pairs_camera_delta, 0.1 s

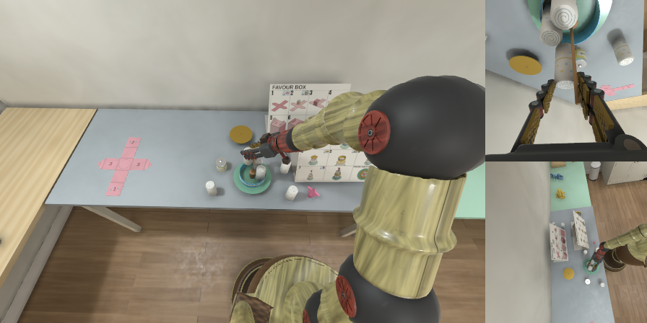R 31 -49 857, -53 8 84, -57 70 -43, 43. Base. Camera 1779, 0 -52 -85

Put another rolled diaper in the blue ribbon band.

position x=+1 y=+17 z=+29 rotation rx=+0.2 ry=+0.1 rz=+0.1 grip=-9 | base forward=+0 left=+0 turn_left=+0.0
